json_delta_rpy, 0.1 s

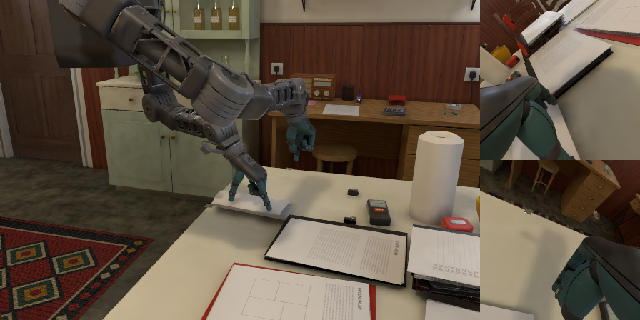R 506 58 140, -10 -14 -99, 62 77 -17, 0, tips 21 44 80, 17 47 124, 6 43 75, -10 40 66. L 362 -68 52, -2 2 -100, -88 48 2, 72, tips 15 13 123, 15 -105 124, 6 -44 74, -10 -40 66. Base. Camera 323 -1153 539, 1 95 -32, 100 -1 -1

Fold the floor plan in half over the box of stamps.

{"left": {"position": {"x": 0.3, "y": 0.1, "z": 3.5}}}
